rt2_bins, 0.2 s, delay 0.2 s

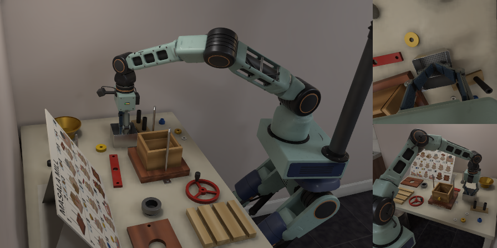R 605 -138 33, 0 1 -100, 16 -99 -1, 55. Camera 648 1057 783, -19 -85 -50, -98 16 11

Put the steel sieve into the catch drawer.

0 127 130 148 128 128 128 155
